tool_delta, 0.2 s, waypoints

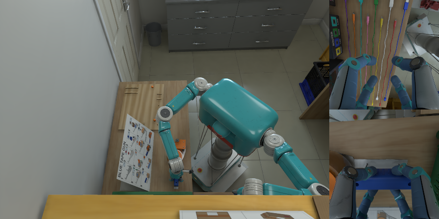R 0 1401 423, 0 100 0, -75 0 -66, 37, tips 0 -26 122, 26 0 122, 0 24 123, -24 0 123. L 317 1180 234, 0 100 0, -79 0 61, 40, tips 0 27 123, 27 0 123, 0 -27 123, -27 0 123. Camera 1476, -4 83 55, 100 5 0

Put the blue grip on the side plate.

R500500506500500501485t500514494i478500490m502479491r521500489 L500500501500500499499t500500500i500500500m500501499r501500500
